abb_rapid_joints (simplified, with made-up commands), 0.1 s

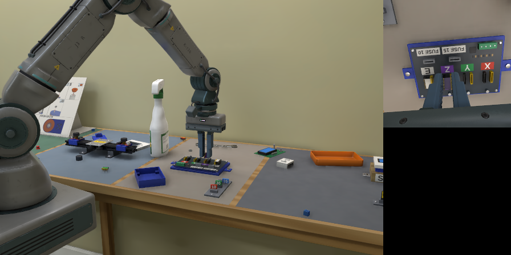R joints 28 36 9 99 -7 45 -25, 553 -190 47, 0 0 -100, -17 99 0, 12. Torso joints 407. Base. Camera -357 -737 382, 81 53 -23, 55 -84 -1
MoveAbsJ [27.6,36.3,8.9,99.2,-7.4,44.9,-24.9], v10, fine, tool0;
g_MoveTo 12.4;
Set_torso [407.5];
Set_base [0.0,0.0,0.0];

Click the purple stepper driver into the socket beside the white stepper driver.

MoveAbsJ [27.5,36.9,8.7,99.4,-7.5,44.1,-24.8], v50, fine, tool0;
g_MoveTo 0.0;
